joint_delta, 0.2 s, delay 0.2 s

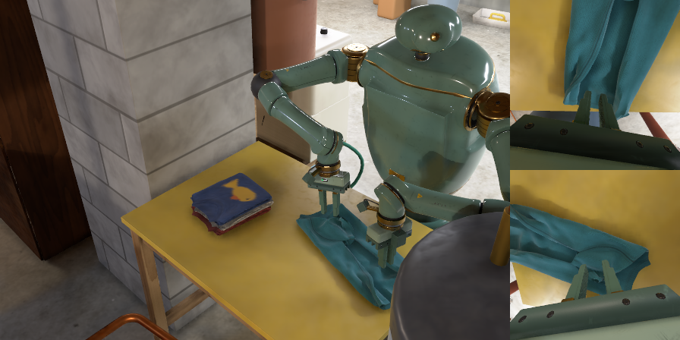R joints 103 23 -102 112 -123 80 51, 453 -15 100, 8 19 -98, 31 -94 -16, 27. L joints 81 46 -78 113 108 -115 2, 483 210 82, 5 6 -100, -98 19 -4, 15. Torso joints 217. Base. Camera 1382 776 1098, -52 -63 -58, -75 66 -3

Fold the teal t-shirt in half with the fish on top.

R493516496480533432314500 L528489466565518472594499
